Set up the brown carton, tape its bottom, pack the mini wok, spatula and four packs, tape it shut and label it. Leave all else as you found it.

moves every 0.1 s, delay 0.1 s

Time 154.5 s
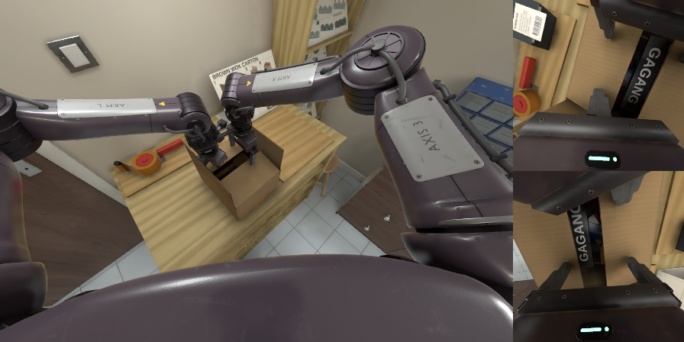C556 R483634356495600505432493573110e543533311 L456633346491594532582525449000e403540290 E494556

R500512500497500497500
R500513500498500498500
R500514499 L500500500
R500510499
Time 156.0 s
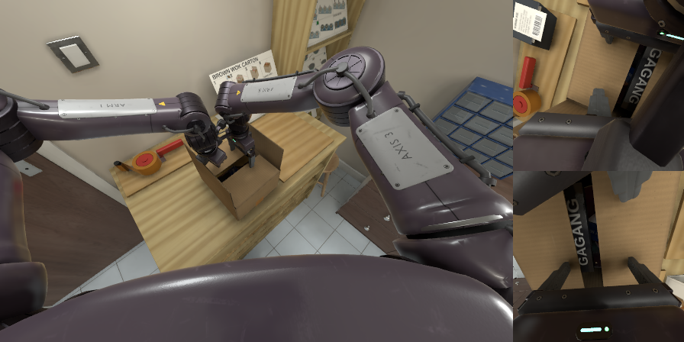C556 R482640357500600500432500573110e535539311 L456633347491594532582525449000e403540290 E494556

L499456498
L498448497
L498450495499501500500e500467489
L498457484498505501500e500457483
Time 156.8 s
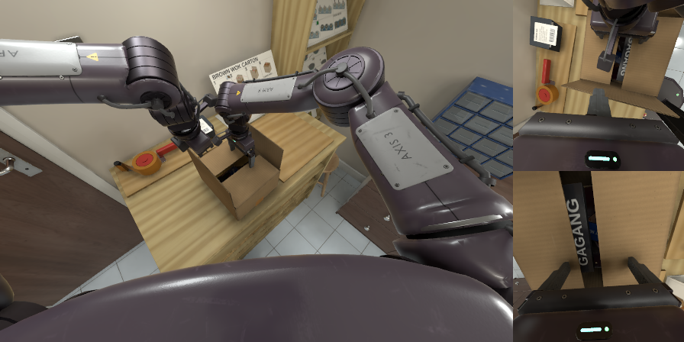C556 R482640357500600500432500573110e534539311 L454603331495596529571524433000e398515277 E494556

L502512453495516502500e487504490
L509526465497511502500e499509505
L516536480e511512520
L522523500499501500500e520507524
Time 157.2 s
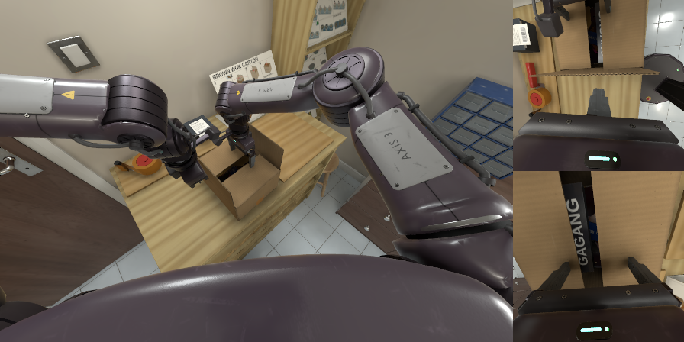C556 R483640357500600501432500573110e535539311 L456611314498597525555522420000e393516273 E494556

L525505516
L525503521
L524509521
L523515521502500498500
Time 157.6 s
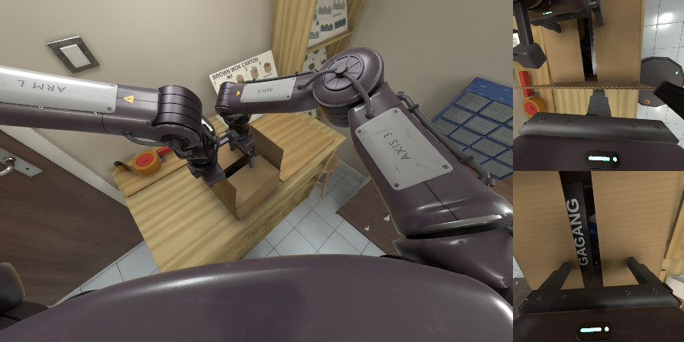C556 R482640357500600501432500573110e534539311 L466617320497597524555521419000e403519283 E494556

L521519519504500495500
L517521514507500492500
L512521511511500489500
L508523507512500487500
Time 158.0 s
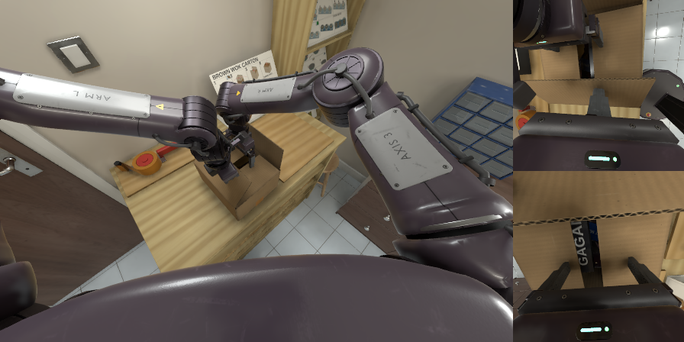C556 R482641357500600500432500573110e534539311 L474625328506595532557523421000e407524289 E494556

L505524504512500487500
L502522501511500488500
L500519499511500489500
L499517498509500491500
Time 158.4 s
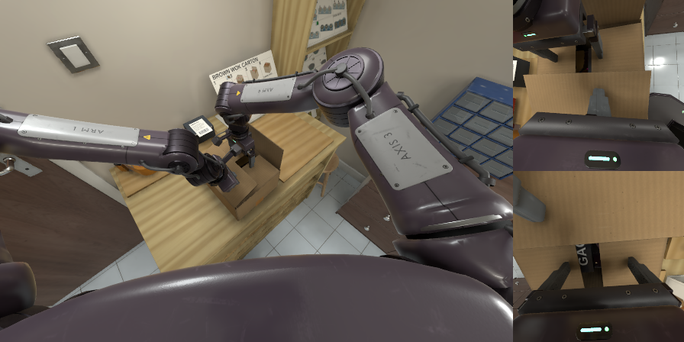C556 R482641357500600500432500573110e534539311 L477634330523584549562526426000e397536286 E494556

L499514498506500493500e482524488
L499509498e490516493
hold
hold
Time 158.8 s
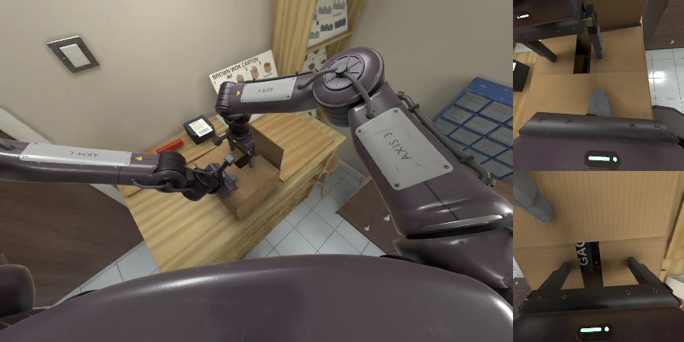C556 R482640357500600500432500573110e535539311 L477638331531577556564526428000e390544281 E494556

L499502497500500500500
hold
hold
R501482499
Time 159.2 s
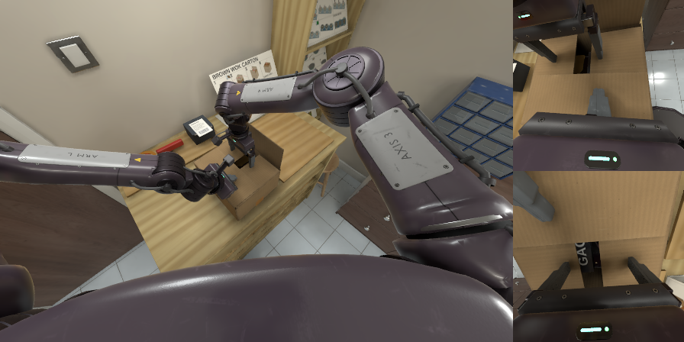C556 R482640357500600500432500573110e534539311 L477637330531577556565526428000e389545280 E494556

R502462500
R503453500
R503453499500500500465
R502452499
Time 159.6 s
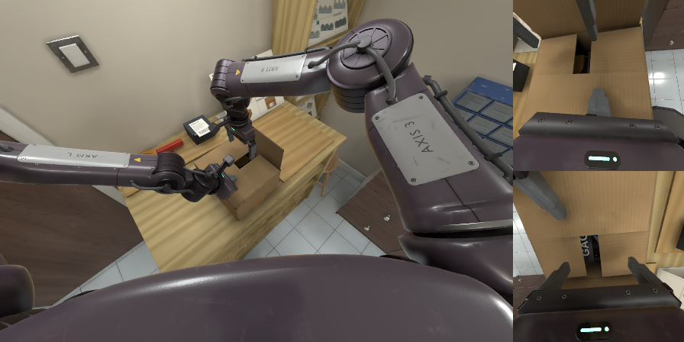C556 R483624357500600501432499573110e537531309 L477637330531577556565526428000e389545280 E494556

R503454500499501500500
R504461504498507504500
R506471508496513509500
R509484513495517514500
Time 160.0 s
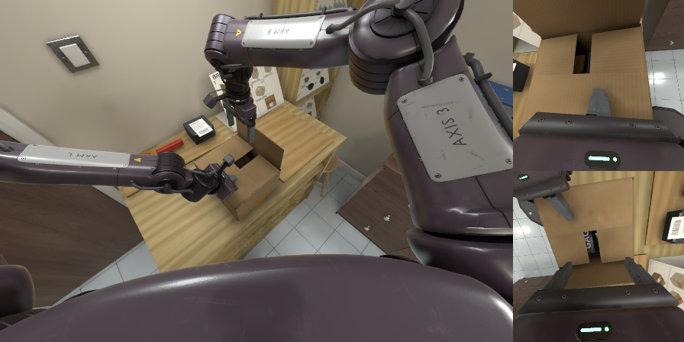C556 R484606359495600499437498578092e539522307 L477637330531577556565526428000e389545280 E494556

R511494515494520516500
R511498516494522517500
R509497517494523517500e535517505 L499502498
R509497517494522517500
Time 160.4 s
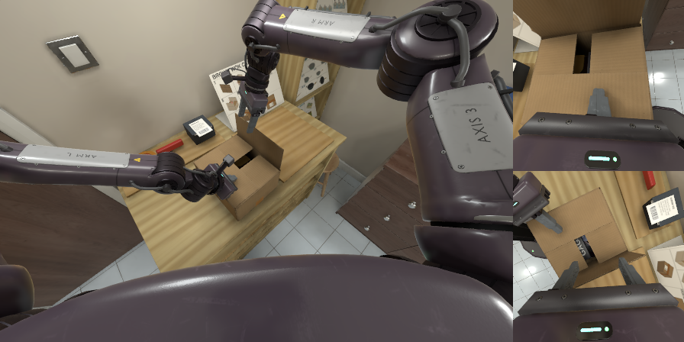C556 R488603366470595496466494594075e554526309 L476637330531577556565526428000e389545280 E494556

R509498517494522516500
R509507516494520515500
R508518513496516513500
R505532507498509507500
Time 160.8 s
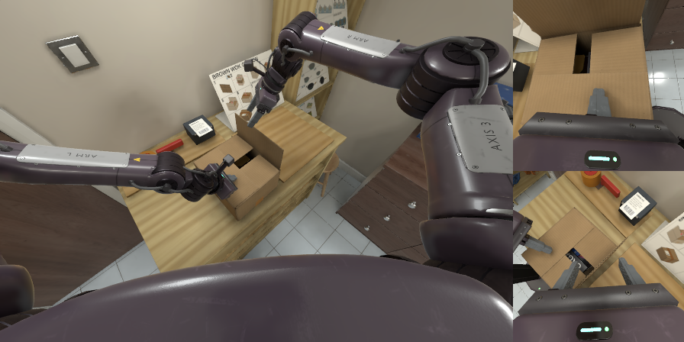C556 R491604374448585500498499600075e569535310 L476637330531577556565526428000e389545280 E494556

R499538499
R487522488500501501500
R478501478
R474497473501500500500
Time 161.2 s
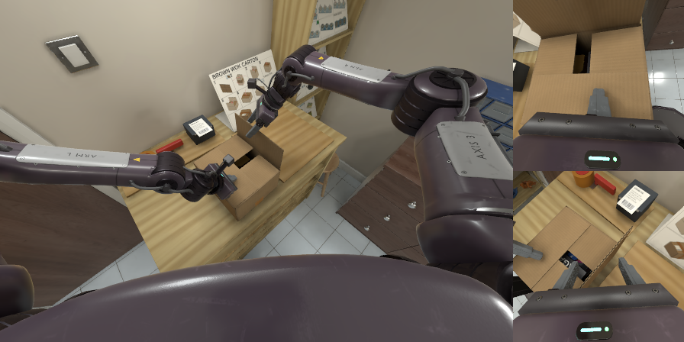C556 R488616372444583502504500600075e573545310 L476637330531577556565526428000e389544280 E494556

R474503473e495502501
R474510473
R475517474
R478524476
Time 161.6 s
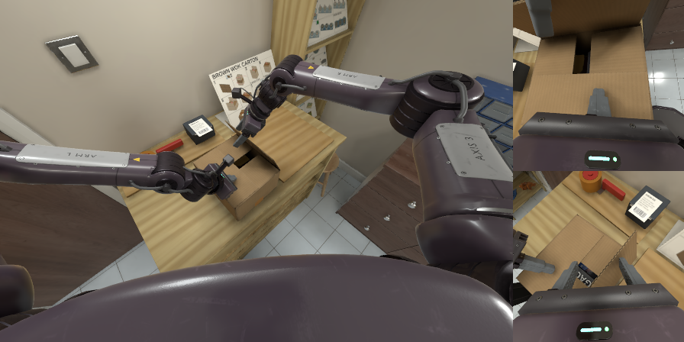C556 R477618362444583504505499600076e574547310 L476637330531577556565526428000e389544280 E494556

R482529479
R487535484
R492538488
R498533493
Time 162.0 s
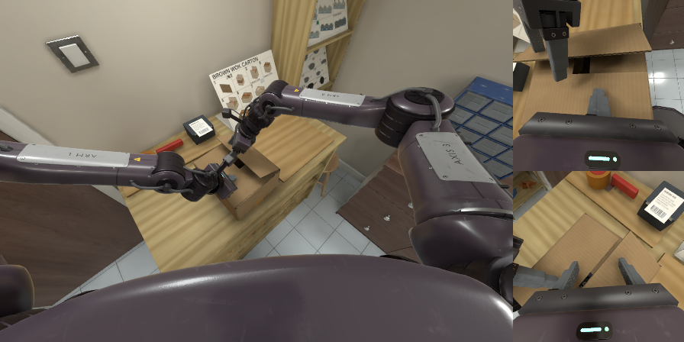C556 R469633354444582504504499600075e570556312 L476637330531577556565526428000e389545280 E494556

R501525497
R502514498
R503507499
hold
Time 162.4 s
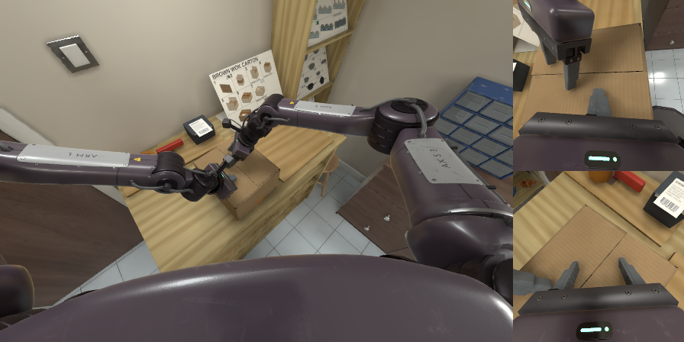C556 R469638354443582503504499600075e568559312 L476637330531577556565526428000e389545280 E494556

hold
L491484496
L482468496499501501500
L472471506500501502500e481482475
L463484517500500502540e481493474
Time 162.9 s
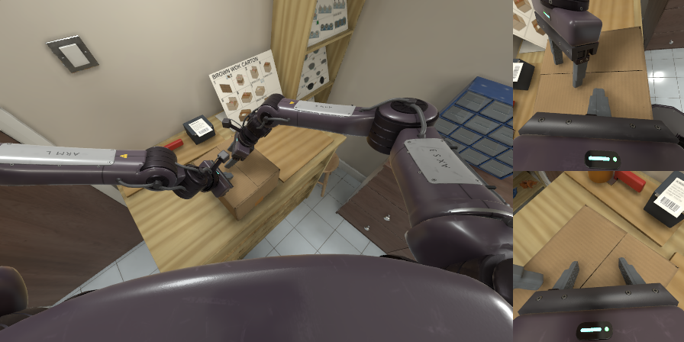C556 R468638354443582503504500600075e568559312 L472631329531577555564526428000e384541275 E494556

L459493523500500502540e482503475
L459497524500500503540e486504479
L459498525500500503540e489509483
L460498525500501502540
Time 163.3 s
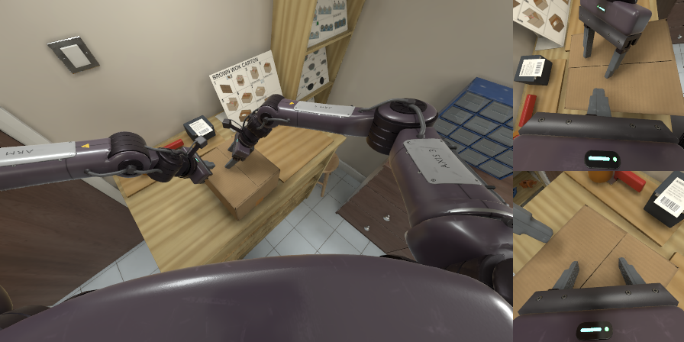C556 R469638354443582503504500600075e569559312 L455627339528578555563529428003e377540264 E494556

L460499524500501502540
L460498525500500503529
L460498525
L460499525501500502500
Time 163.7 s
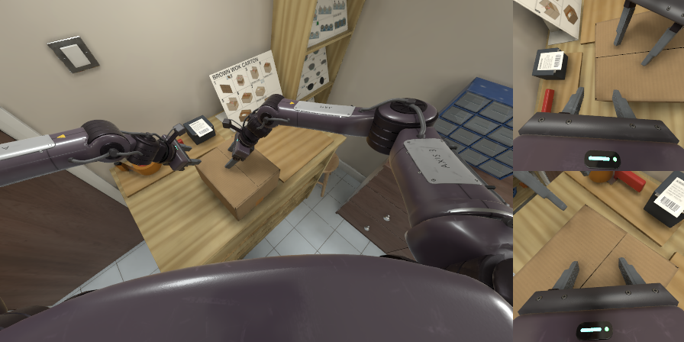C556 R469638354443582503504500600075e569559312 L437626350526580555561531427061e374543258 E494556

L460502524501500503500e502500504
L461505524e504498508
L461510523500500502500
L462514521
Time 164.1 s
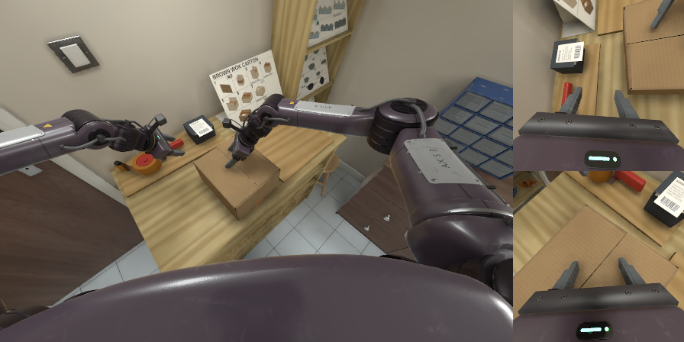C556 R469638354443582503504500600075e569559312 L418627361524580555560533427061e374543259 E494556

L462516520500500502500
L462517521
L462517521500500502500
L462517520
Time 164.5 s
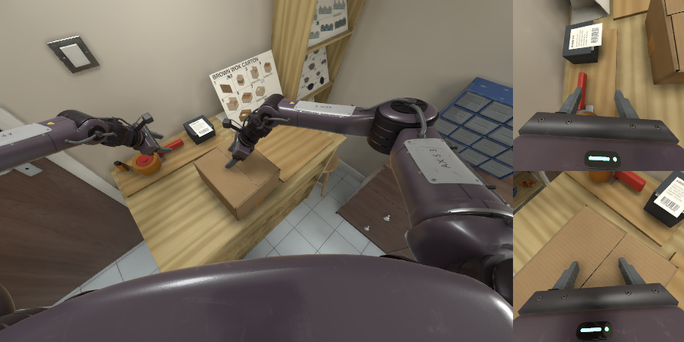C556 R469638354443582503504500600075e569559312 L400635371522581555559534426061e377546264 E494556

L463517520501500501500
L465516519501500502500
L480509511
L495501503
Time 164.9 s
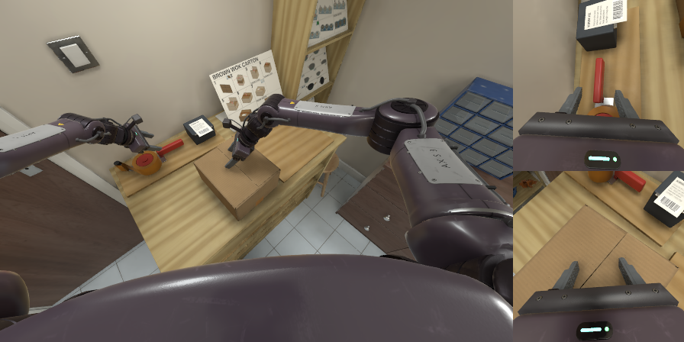C556 R469638354443582503504500600075e569559311 L382643381520581555557535426061e384553274 E494556

hold
hold
hold
hold
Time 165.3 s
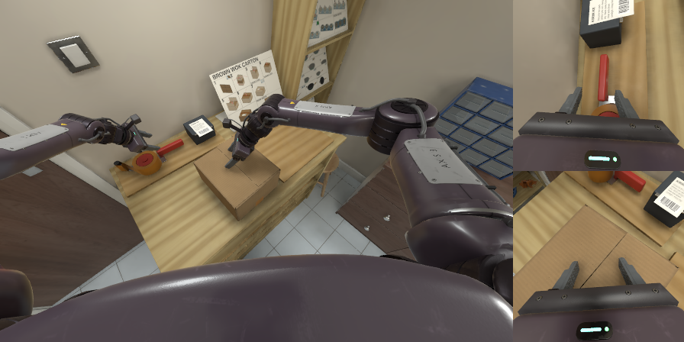C556 R469638354443582503504500600075e569559312 L382643381520581555557536426061e383553274 E494556

R503506499 L501501499
Re495501501 L501505499e502508502
Re496504501 L501509499e502513502
Re498509501 L500513499e503516503
Re498510501 L501514499e502517503
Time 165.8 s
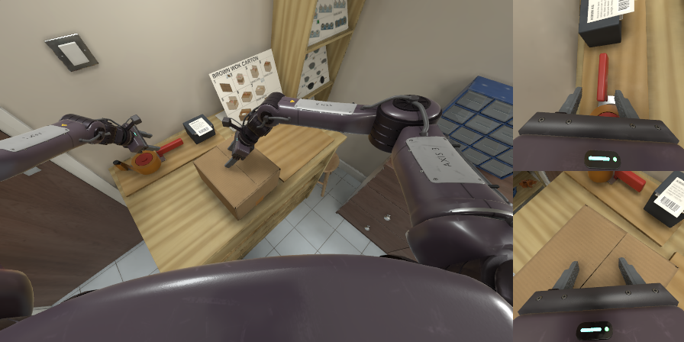C556 R469636354443582503504500600075e569557312 L382644381520581555558536427061e383554274 E494556

Re498510501 L502513499e502516503
R503507499e497509501 L501510499e502513504
Re496507501 L501506500e503510504
L501501500
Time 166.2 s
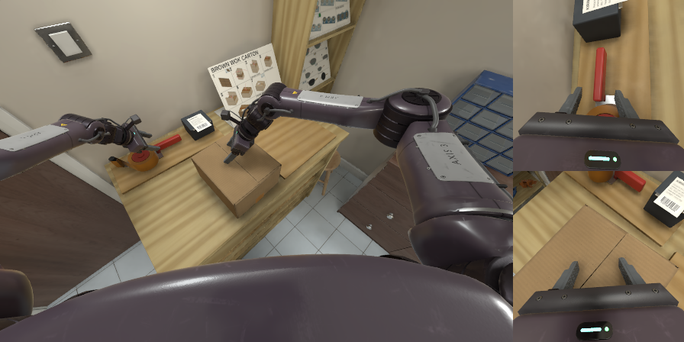C556 R469629354443582503504500600075e570554312 L382644381520581555557536426061e383553274 E494556

hold
hold
hold
L502509504
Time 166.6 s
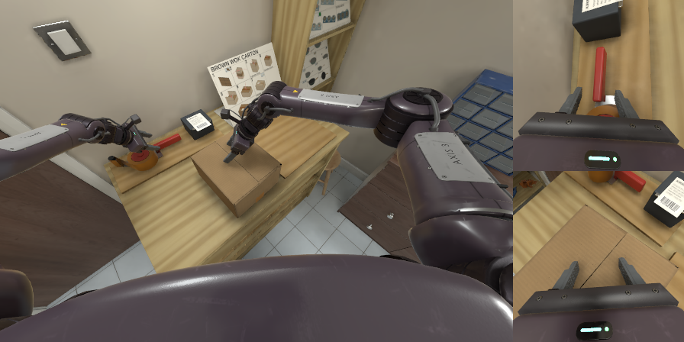C556 R469629354443582503504500600075e570554312 L382643381520581555558536427061e383554274 E494556

L503517509
L504521512
L503520512
L502520510
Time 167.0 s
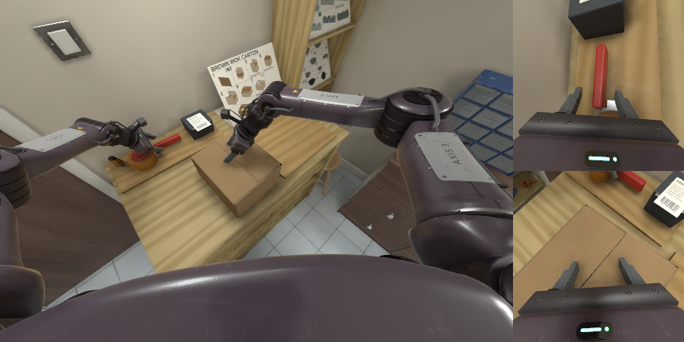C556 R469629354443582503504500600075e570554312 L382651386520581555557536426061e388559279 E494556

L501518508
L501511504
hold
L501505501500499500460
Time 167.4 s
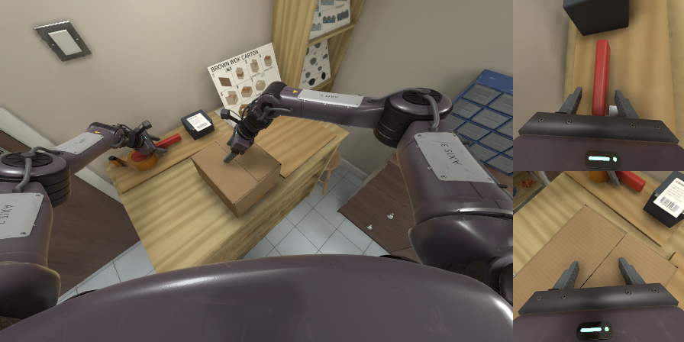C556 R469629354443582503504499600075e570554312 L382656389521581555557535426061e396567285 E494556

L501505501500499501460
L502504501501500501460
hold
L501504501502499501460
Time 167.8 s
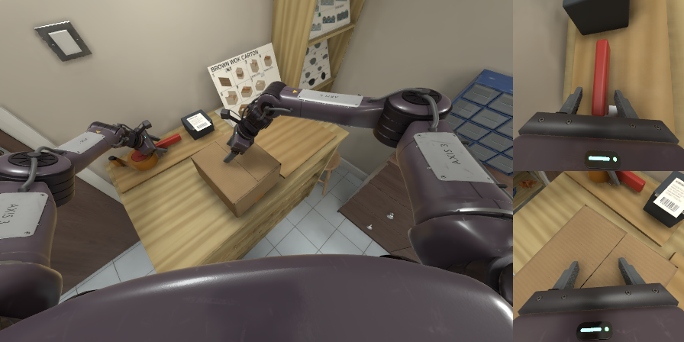C556 R469629355443582503504499600075e570554312 L382657389522581554558534426052e397568286 E494556

L500502501502499501460
L501501499501500501469
hold
L501495499
L501485499
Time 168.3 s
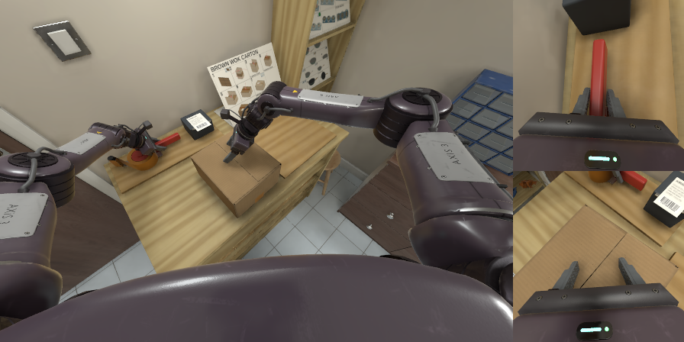C556 R469629354443582503504500600075e570554312 L382657389521581555558535426031e397568285 E494556

L500476499
L501472499
L501477499
L501487498
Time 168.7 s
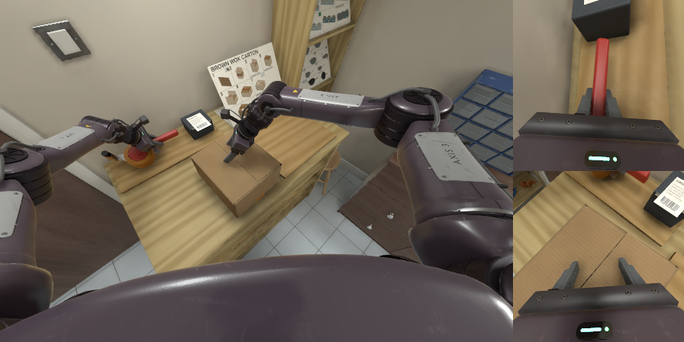C556 R469629354443582503504500600075e570554312 L383649389521581555558535427022e392561282 E494556

L501495498
hold
L501498499499500501500
hold
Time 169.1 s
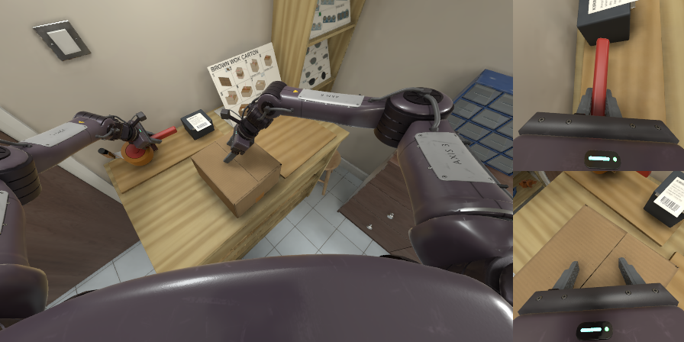C556 R469629354443582503504500600075e570554312 L383646389521580556558536427022e391559281 E494556

hold
L501498498499500501500
L503496497499500500500
L514484489503501495500
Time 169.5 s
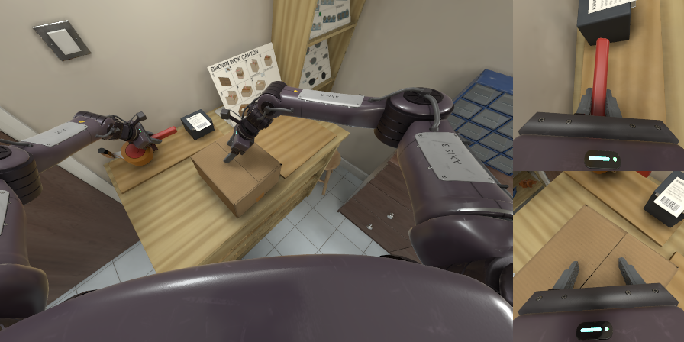C556 R469629354443582503504500600075e570554312 L383646389521581555558535427022e391559281 E494556

Re494503501 L526470479506503489500e468484468
L530462475508503486500e469486462
L532462475508503486500e475491463
L533462476509504486500e480496464
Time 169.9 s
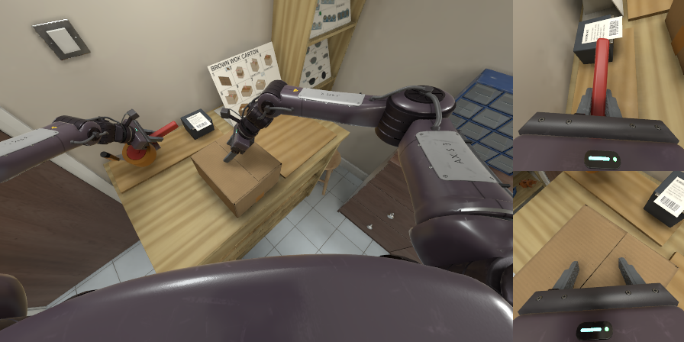C556 R469629354443582503504500600075e571553312 L393634381535570563562533429022e379554268 E494556

L533463476509504485500e483500467
L532462476509504485500e487500468
L532462476508504486500e490501470
L531462475508504486500e492501472
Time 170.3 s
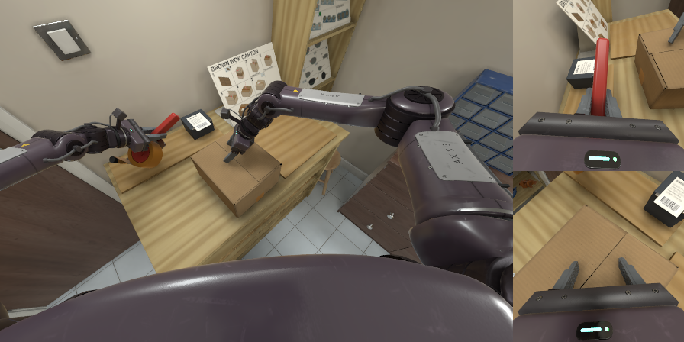C556 R469629354443582503504500600075e570553312 L407618370552550569565529430022e371553252 E494556

L531462475509504485500e493500475
L531462475509503485500
L531462476509503486500
L530462476509504486500
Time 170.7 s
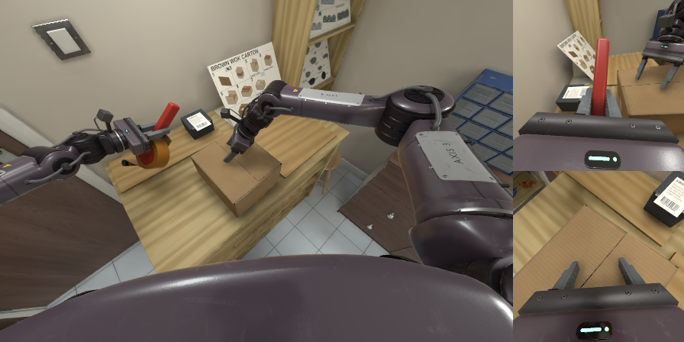C556 R469628354443582503504500600075e570553312 L421601360564527572568523431022e368553239 E494556

L530462475509504486500
L530462474508503486500
L530462475508503485500
L529463475509503485500
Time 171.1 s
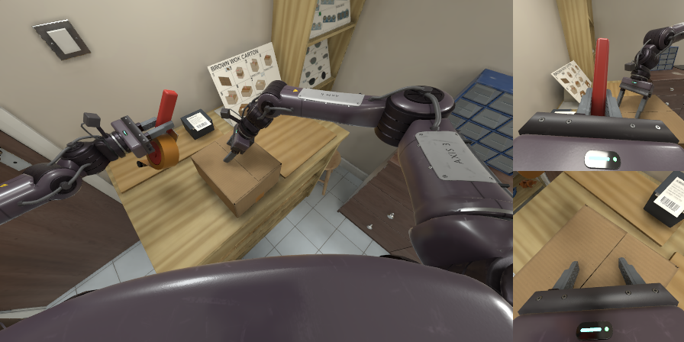C556 R469628354443582503504500600075e570553312 L434584349570502571570517430022e367553230 E494556

L529463475509503486500
L529462474509503486500
L529462474509504486500
L529464474509503486500
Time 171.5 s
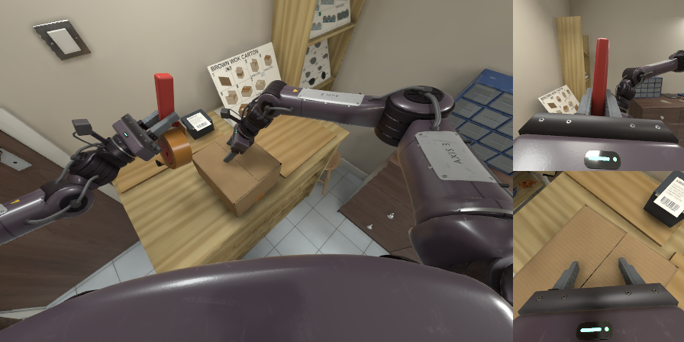C556 R469628354443582503504500600075e570553312 L446568338571476566570511429022e367553228 E494556

L530466474509503486500
L535475474507503488500
L539485475506502491500e505509529
L542498478504501495500e507512534
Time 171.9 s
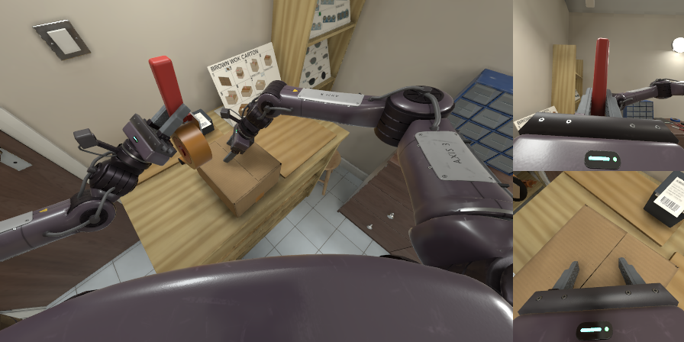C556 R469628354443582503504500600075e570553312 L460555326567455559568507427022e367556232 E494556

L544509480502501498500e510516537
L544515482
L544516482
L544517482
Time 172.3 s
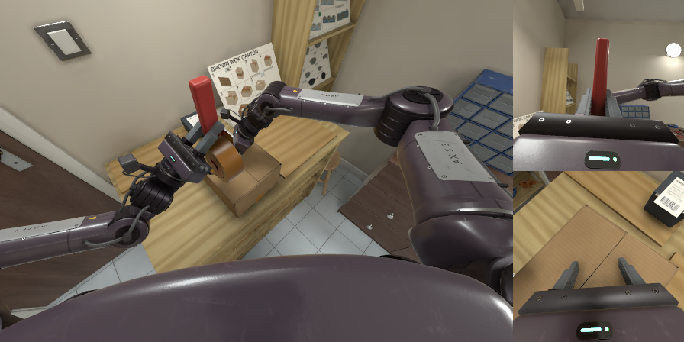C556 R469629354443582503504500600075e570554312 L479560318566451557568507427022e370563248 E494556

L544516483
L544516483e530532534
L543517483e534532531
L543517482500500500500e537534525
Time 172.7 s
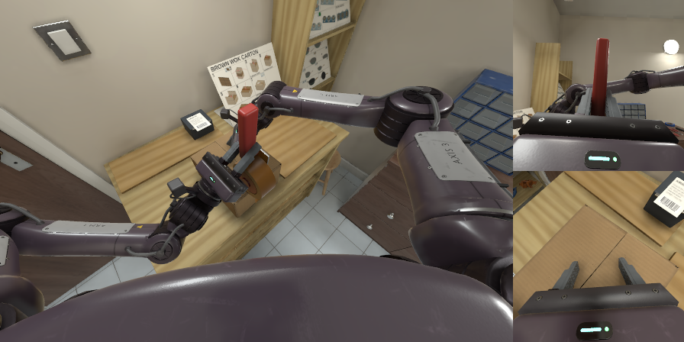C556 R469629354443582503504500600075e570553312 L499568310566451557568507427022e381577263 E494556

L543517482e539534519
L542519482502500502500e538531514
L539523482504501504500e535526509
L533530482508501508500e526518506
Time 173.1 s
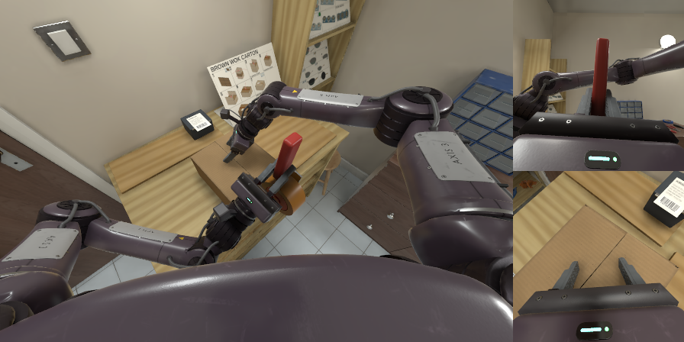C556 R468629354443582503504500600075e569554312 L517577303567451556568510427022e398592272 E494556

L527536483513500513500e519511504
L522541483516500515500e513505504
L519543483517501517500e511502505
L519544483518501518500e511502505
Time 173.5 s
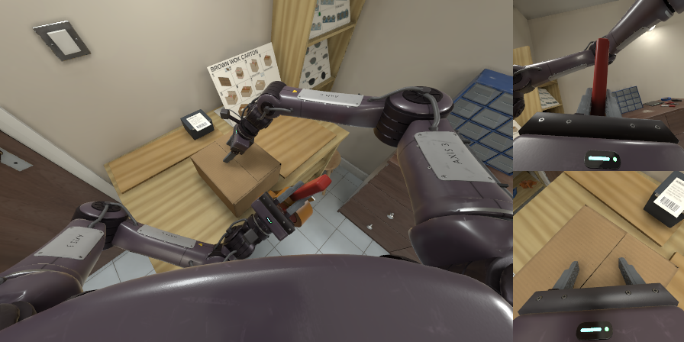C556 R468629354443582503504500600075e569554312 L529594295576455546563538432022e408598274 E494556

L518545484519500517500e513503505
L518545484519500517500e512506500
L517542485517500516500e508508496
L510525491510500510500
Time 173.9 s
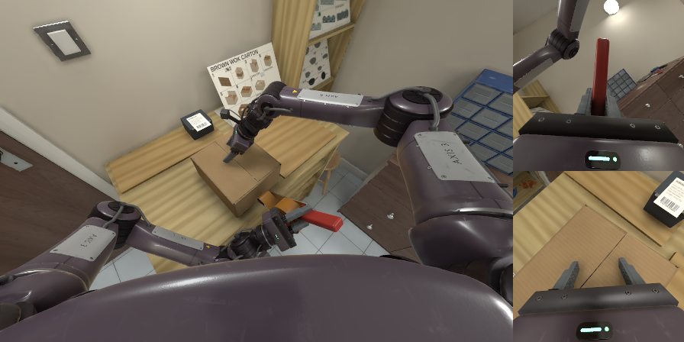C556 R468629354443582503504500600075e569554312 L537615288587465534549570448022e413601275 E494556

L503507497503500504500
hold
hold
L495499505502501500500
